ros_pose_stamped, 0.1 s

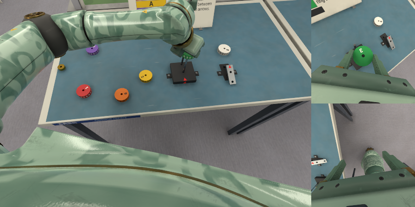R 340 -423 187, 0 0 -100, -84 -54 0, 110. L 539 -16 150, 51 -27 -82, -45 -89 1, 56. Base. Head 12 64. Camera 122 13 543, 42 9 -90, 22 -98 0
right_pose: {position: {x: 0.3396, y: -0.4228, z: 0.1866}, orientation: {x: 0.877, y: -0.480, z: 0.000, w: 0.001}}
right_gripper: {position: 0.1100}
left_pose: {position: {x: 0.5393, y: -0.0157, z: 0.1498}, orientation: {x: 0.928, y: -0.221, z: 0.290, w: 0.074}}
left_gripper: {position: 0.0561}
base: {forward: 0.0000, left: 0.0000, turn_left: 0.000}
head: {pan: 0.217, tilt: 1.121}

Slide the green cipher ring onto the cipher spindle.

right_pose: {position: {x: 0.3399, y: -0.4228, z: 0.1865}, orientation: {x: 0.877, y: -0.480, z: 0.000, w: 0.002}}
left_pose: {position: {x: 0.5389, y: -0.0151, z: 0.1259}, orientation: {x: 0.928, y: -0.221, z: 0.290, w: 0.074}}
left_gripper: {position: 0.0460}
base: {forward: 0.0002, left: 0.0001, turn_left: 0.000}
